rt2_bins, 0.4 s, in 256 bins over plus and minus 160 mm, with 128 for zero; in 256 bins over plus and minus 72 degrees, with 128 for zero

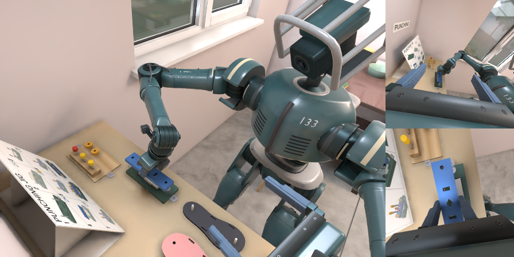R 411 -263 103, 6 -33 -94, -99 -15 -1, 44. L 497 123 443, -13 -98 -17, -96 8 27, 110. Base. Camera 722 197 782, -56 -51 -66, -73 68 9

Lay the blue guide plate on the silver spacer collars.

0 115 121 122 128 128 126 176 128 128 128 128 128 128 0 128 128 128
